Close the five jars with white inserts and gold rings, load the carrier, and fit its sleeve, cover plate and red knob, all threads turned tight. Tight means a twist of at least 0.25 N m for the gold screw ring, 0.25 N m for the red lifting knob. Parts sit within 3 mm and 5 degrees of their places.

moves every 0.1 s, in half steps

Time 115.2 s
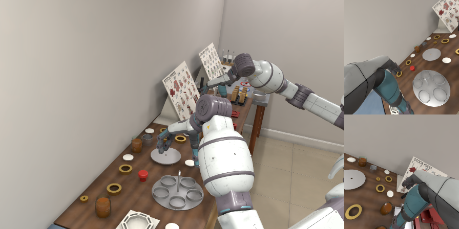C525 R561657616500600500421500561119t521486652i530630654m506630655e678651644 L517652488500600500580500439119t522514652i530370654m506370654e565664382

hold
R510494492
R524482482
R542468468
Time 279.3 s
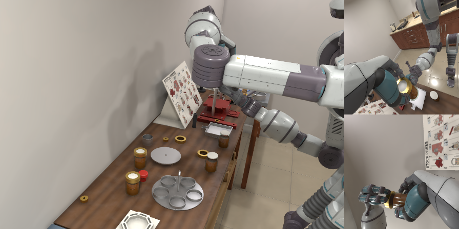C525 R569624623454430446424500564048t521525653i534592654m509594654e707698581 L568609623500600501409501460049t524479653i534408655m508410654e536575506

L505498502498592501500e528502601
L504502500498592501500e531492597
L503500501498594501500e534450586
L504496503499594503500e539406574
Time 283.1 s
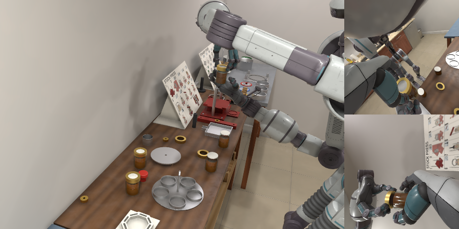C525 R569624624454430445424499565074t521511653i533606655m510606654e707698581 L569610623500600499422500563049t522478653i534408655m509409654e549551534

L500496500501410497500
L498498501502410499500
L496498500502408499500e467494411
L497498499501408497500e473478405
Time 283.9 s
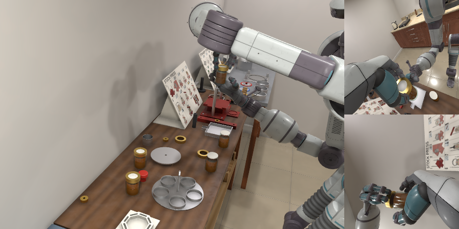C525 R569624624455430445424499565074t521511653i534605655m510606654e707698581 L568610623500600499418500442049t523478653i534408655m509409654e540545500

L499498498503412498500e524406432
L499498498502414499500
Re500502500 L502496499503422501500e563364477
L503496498503430501500
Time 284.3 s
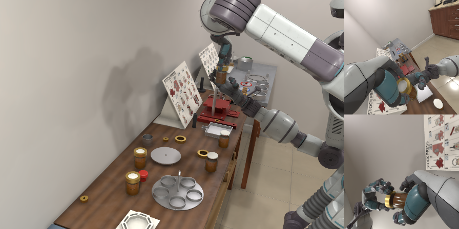C525 R569624624455430445424499565074t521511653i534605655m510606654e707698581 L567610623501600500466500406049t523478654i534408655m509409654e548523491

L501498497503436501500e585372517
L499496498501442502500e591384532
L499498498501446502500e604386548
L499498498501448502500e624386564
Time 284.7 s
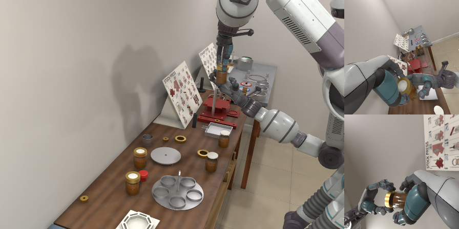C525 R569624624454430446424499565074t521511653i534605655m510606654e707698581 L567610622501600501508501400049t523478654i534408655m509409654e566499497

L502496499501450502500e647388579
L503498498499450503500e661402593
L502496499499450503500e662422595
L501498497499448503500e619454571
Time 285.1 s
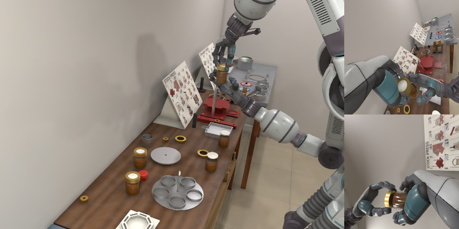C525 R570624624455429446424499565074t521511653i534605655m510606654e707697580 L568609622501600501543501410049t523478654i534408655m509409654e595479514

L500500496499438503500e558484539
L497498495499426503500e505504518
L496496497501416502500e473520513
L499498498500412500500e453536522
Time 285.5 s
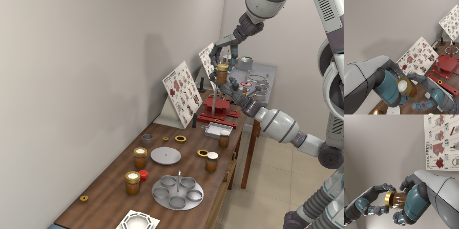C525 R569624623455430445424499565074t521511653i534605655m510606654e707698581 L567609622499600501581501442049t523478654i534408655m509409654e600479519

L504500500498410501500e440548531
L506498499498410501500e434560541
L504500500498410501500e428574547
L503502498497410499500e422590553
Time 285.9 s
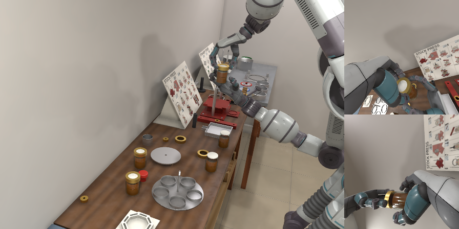C525 R570624624455429446424499565074t521511653i534605655m510606654e707697581 L568609622498600502600502503049t523478654i534408655m509409654e586490526

L503502498495416498500e424594549
L502500499496424500500e431596545
L502502499497448499500e453570531
hold
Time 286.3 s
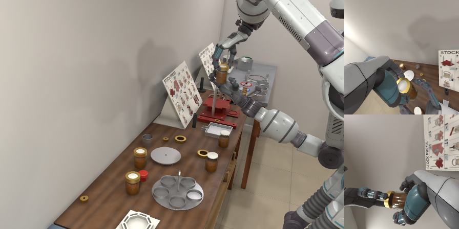C525 R569624624454430446424500565074t521511653i534605655m510606654e707698581 L568610622498600500585502552049t523478654i534408655m509409654e572508534

L503496498497496499500
Lt504464491
hold
hold
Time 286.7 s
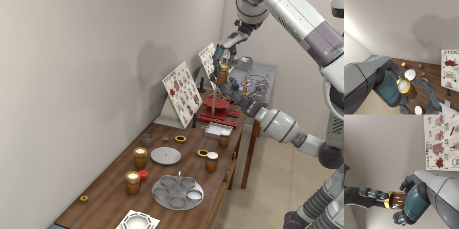C525 R570624624455430446424499565074t521511653i534605655m510606654e707697581 L569609621498600499584502554049t524478654i534408655m509410654e572509535

hold
R498500501499498498500 L498498501
hold
R500500500 L500498500
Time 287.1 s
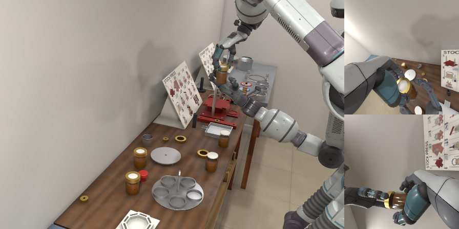C525 R569624624455430445423500564074t521511653i534605655m510606654e707697582 L568609622498600499584502554049t524478654i534408655m509410654e572509535

hold
hold
R497502499t500504500i500498500m500497500
R496502497t500508500i500494500m500494500
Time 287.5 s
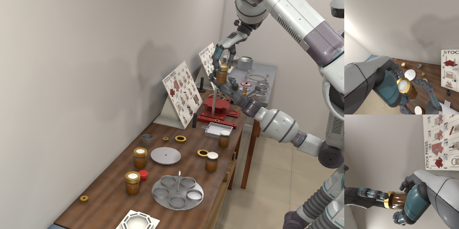C525 R569624624454430445423500564073t521511653i534605655m510606654e707697582 L568610622498600499584502554049t524478654i534408655m509410654e572509535

R497502499t500511500i500491500m500491500
R500502500t500512500i500489500m500490500
Rt500510500i500489500m500489500
R500502500t500497500i500490500m500489500 L500498500500504500500e491508496
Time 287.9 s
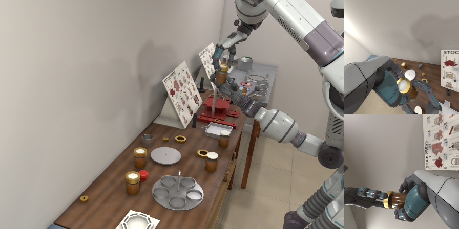C525 R569625624454430445423500564051t521522653i534593655m510594655e707697581 L568610622498600499585502553049t524478654i534408655m509410654e572509535

Rt501506499i500497499m499498499 L500500500500526500500e459528472
Rt501521496i499493498m499495497 L497500499500554500500e430550447
Rt503536491i498489497m499491496 L492498498502572499500
Ri498486497m500488496 L493500495502580499500
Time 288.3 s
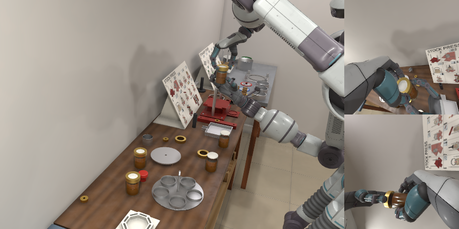C525 R569625624454430446423500564048t520524653i534593654m509593654e707698582 L568610622498600499597502524049t525479654i534408655m509410654e562516527

Rt504534491i498481496m500483495 L497498499502584499500t500464491m499515495
L500498500501586502500
L497498502503586501500e457522410
L494498501502586499500
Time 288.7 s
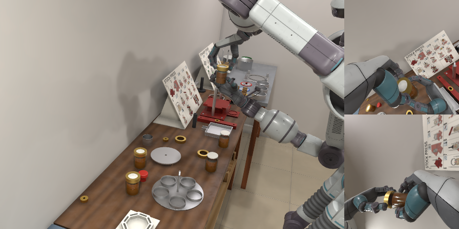C525 R569625624454430446423500564048t520525653i534593654m509593654e707697581 L567610622498600500590502457049t525479654i534408655m508411654e553519510

L494498501502586499500e460536410
L496502500502586499500
L497500502502586499500e464550422
L497494504502584499500t498464491
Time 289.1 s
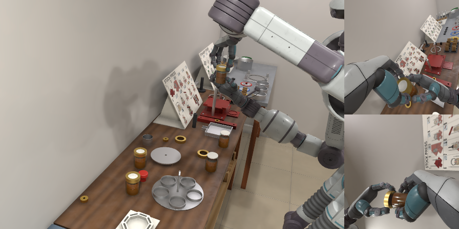C525 R568625624454430446423500564048t520525653i534593654m509593654e707698582 L567610622498600501550502413049t526479654i534408655m508411654e546528493

L497498504501578497500e474548448
L497502504501572497500
L497498504501568497500
L497500504501566497500
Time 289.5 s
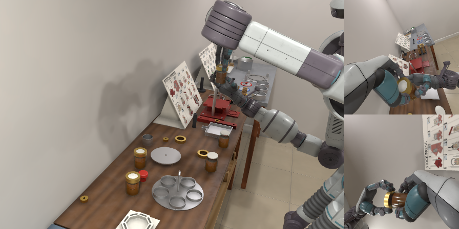C525 R569625624454430446423501564048t520525653i534593654m509593654e707698582 L567610623499600501501501400049t525479654i534408655m508411654e541539486

L497500504501566497500e476578502
L499500503501570497500
Rt505534491 L500498504501574497500
L500500504499576498500e487584546
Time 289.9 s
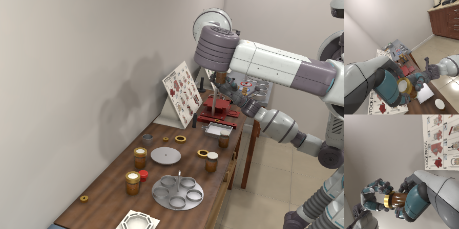C525 R568625624454430446423501564048t521525653i534593654m509593654e707698582 L567610623501600502453502412049t525479654i534408655m508411654e536556488

L502500503499582498500
L502498503500586500500t498464491e502556579
L505500504500586500500
L505498504498586501500e517526596
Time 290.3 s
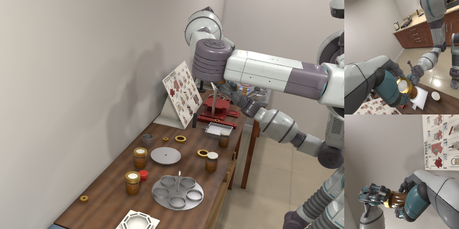C525 R568625624454430446423500564048t521525653i534593654m509593654e707698582 L567610624502600502411502454049t524478654i534408655m508410654e536569502

L504500503497586499500
L504498503497582499500e526492593
L505500502498574501500e528480583
L505496502497562504500t497465491
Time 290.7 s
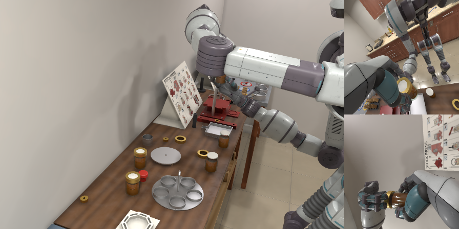C525 R568625624454429446424500564048t520525653i534593654m510593654e707698581 L568610624503600501400503502049t524478654i534408655m508410654e540570519

L504500500497544502500
L503500501498534501500e514494538
L501498502498532501500
R499498498 L503498501498528501500
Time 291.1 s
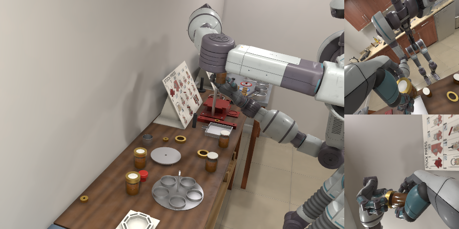C525 R569625624454430446424500564048t521525653i534593654m510593654e707698581 L568610624502600499405502531049t523478654i534408655m508410654e543570527

L503498501498520501500
L503498501500514500500
L503498501500512500500e507490512
Rt506534491i497481496m499483496 L503498501500512500500
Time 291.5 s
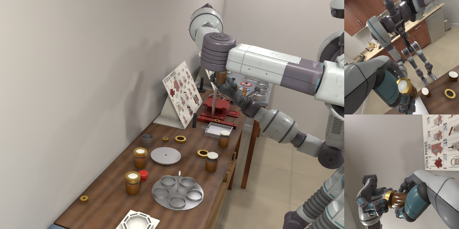C525 R569625624454430446424500564048t521525653i534593654m510593654e707698581 L568610623502600499408502540049t523478654i534408655m508410654e544570530

L503498501499512503500e508480510
L503500501500512500500
L503498501500512500500e507480508
L501500502500510500500
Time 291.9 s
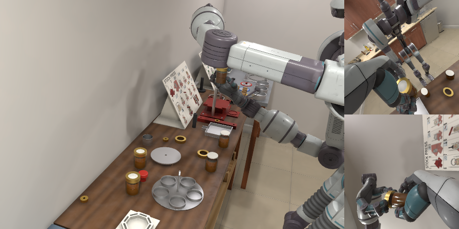C525 R569625624454430446424500564048t521525653i534593654m509593654e707698581 L568610624502600499412502547049t523478654i534408655m508410654e545567532

L501498502500512500500e507478508
L502500499500512500500
L502498499501512502500e507480508
L503498501501516502500e510474510
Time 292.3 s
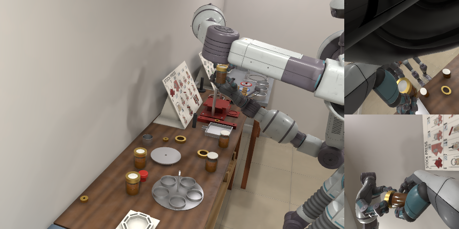C525 R569625624454430446424500564048t521525653i534593654m509593654e707698581 L568610623501600499416502554049t523478654i534408655m508410654e546564533

L503498501500524500500e516462516
L503502501500530500500e516470521
L503498501500532500500
L502498499500532500500
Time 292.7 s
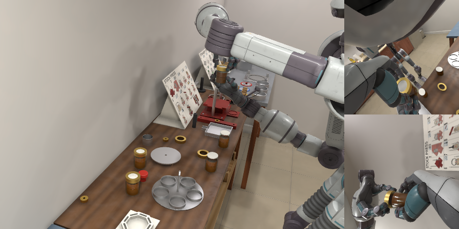C525 R569625624454429446423500564048t521524653i534593654m509593654e706697581 L569610623502600498428502570049t523479654i534408655m508410654e549558537

L502500499500534500500e514480517
L501498497501534502500e517462518
L503496498501534502500t496465491e521448513
R502500499500500500500 L502498499500498500500e499504498
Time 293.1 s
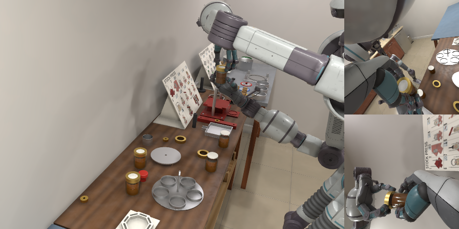C525 R569625624454430446424500565048t519524653i534592654m509592654e707698581 L569610623501600499444501583048t525478654i533407655m508412654e552552540

Le491524496
hold
hold
R501498502
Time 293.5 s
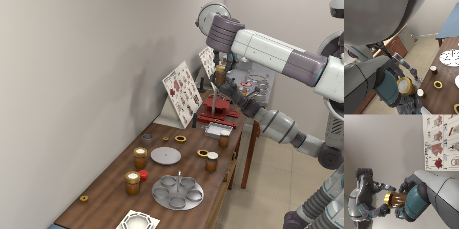C525 R568625624453430446424500565048t520524653i534592654m509592654e706698580 L568610623501600498437502578049t522478653i534407655m508411654e551555539

L505498502500504500500
L503498501500508500500e505492504
L499498498500512500500e507482505
L499498498500516500500e510476506
